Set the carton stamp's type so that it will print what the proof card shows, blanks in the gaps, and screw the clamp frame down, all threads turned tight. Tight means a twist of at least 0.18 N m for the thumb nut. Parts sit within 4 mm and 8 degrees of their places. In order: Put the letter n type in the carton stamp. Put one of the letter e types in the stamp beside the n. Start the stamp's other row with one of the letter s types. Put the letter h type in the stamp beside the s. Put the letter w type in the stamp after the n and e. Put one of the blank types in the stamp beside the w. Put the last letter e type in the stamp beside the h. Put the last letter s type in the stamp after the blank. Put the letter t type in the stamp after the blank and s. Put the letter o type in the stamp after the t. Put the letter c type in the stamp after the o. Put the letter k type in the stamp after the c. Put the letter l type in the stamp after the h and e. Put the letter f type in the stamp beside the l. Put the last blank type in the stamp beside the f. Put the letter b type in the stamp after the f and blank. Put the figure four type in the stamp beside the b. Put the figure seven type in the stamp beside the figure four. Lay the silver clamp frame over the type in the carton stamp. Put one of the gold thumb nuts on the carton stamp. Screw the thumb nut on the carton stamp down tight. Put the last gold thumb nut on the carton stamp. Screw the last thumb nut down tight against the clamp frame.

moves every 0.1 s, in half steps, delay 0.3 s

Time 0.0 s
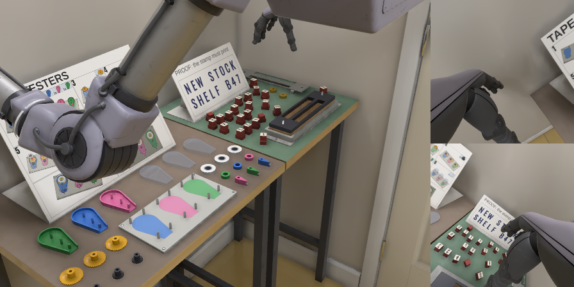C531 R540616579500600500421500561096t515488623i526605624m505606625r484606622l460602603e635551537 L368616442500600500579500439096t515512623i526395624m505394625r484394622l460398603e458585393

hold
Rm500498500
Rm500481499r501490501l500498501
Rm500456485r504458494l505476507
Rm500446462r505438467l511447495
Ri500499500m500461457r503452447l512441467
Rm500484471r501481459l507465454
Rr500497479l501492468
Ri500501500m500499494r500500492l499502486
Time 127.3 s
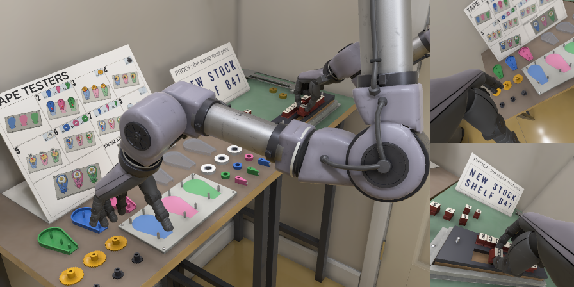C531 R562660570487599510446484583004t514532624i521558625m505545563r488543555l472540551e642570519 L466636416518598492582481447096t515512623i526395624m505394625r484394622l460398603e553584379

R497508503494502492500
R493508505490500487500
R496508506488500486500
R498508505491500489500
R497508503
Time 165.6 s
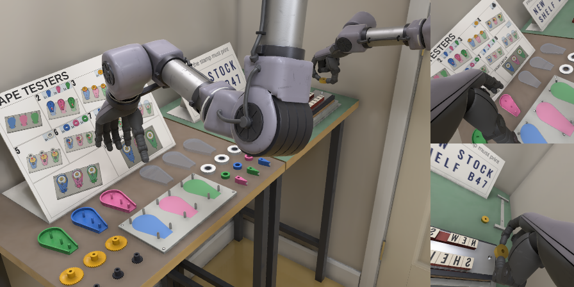C531 R582658605501600500440501580011t515527608i522562609m505545563r488542556l472540551e641585523 L455636473513598486553481418096t515512623i526395624m505394625r484394622l460398603e519584403

R500514500498490501500
R499510498
R499504498
hold
hold
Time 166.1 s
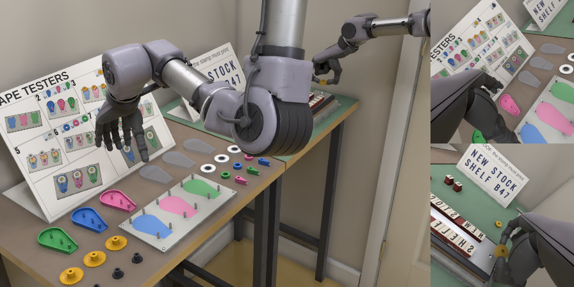C531 R582660605500600500418500557011t515527608i522562609m505545563r488542556l472540551e646581531 L454636473513598486553481418096t515512623i526395624m505394625r484394622l460398603e519584403

R500500500
R499504498
R498508496
R499510498500498500500
R500510500
R500510500
R500510500
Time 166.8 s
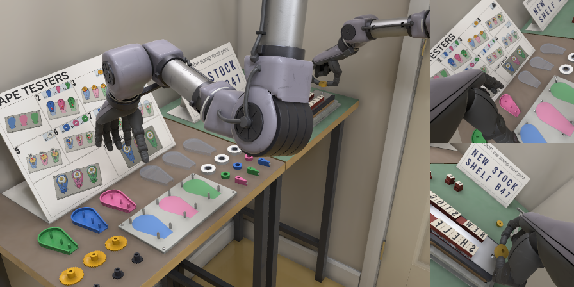C531 R581661605500600500418500557011t515527608i522562609m505545563r488542556l472540551e645582531 L455636473513598486553481418096t515512623i526395624m505394625r484394622l460398603e519584403

R500510500
R500510500
R500510500
R500508500
R500506500
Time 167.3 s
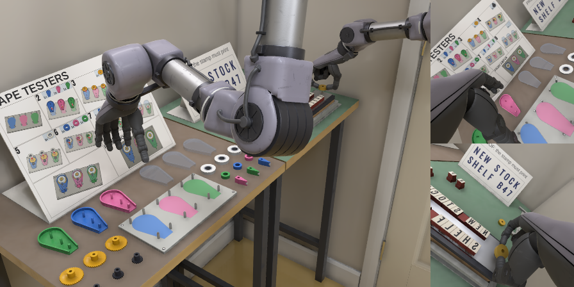C531 R581664605500600500417500556011t515527608i522562609m505545563r488542556l472540551e644583531 L455636473513598486553481418096t515512623i526395624m505394625r484394622l460398603e519584403

R500506500
R500504500
R500502500
R500502500
R500502500
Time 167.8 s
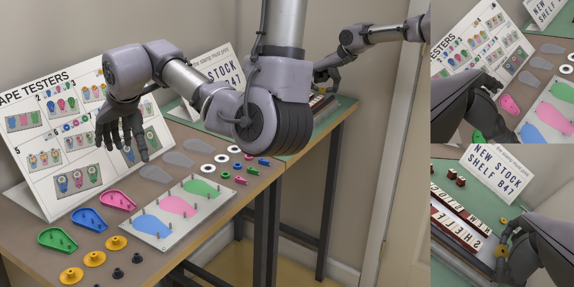C531 R581666604500600500417500556011t515527608i522562609m505545563r488542556l472540551e642583531 L455636473513598486553481418096t515512623i526395624m505394625r484394622l460398603e519584403

R500502500
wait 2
R502502499500538500500
R504504500499574498500
R503504497497588497500
R503504497493594494500
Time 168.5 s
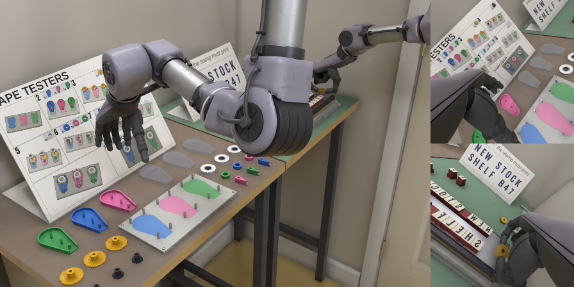C531 R581666604500600500417500556011t516527608i522562609m505545563r488542556l472540551e642584531 L455636473513598486553481418096t515512623i526395624m505394625r484394622l460398603e519584403

R503502497491598493500
R502502495491602495500
R502502495492606497500
R502504495493606499500
R500504496496606500500
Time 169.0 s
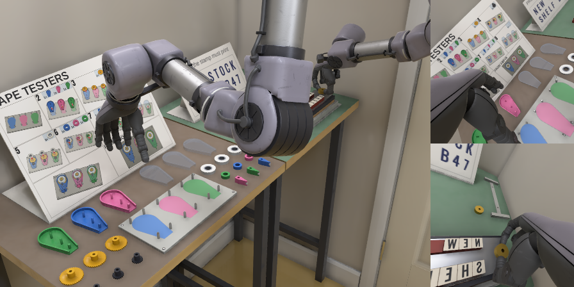C531 R582666604501600494484506598011t515527608i522563609m505545563r488542556l472540551e629589520 L455636473513598486553481418096t515512623i526395624m505394625r484394622l460398603e519584403

R500502494497606499500
R499502492497604499500
R498502494498604496500
R496502495500604494500
R496502495499604492500
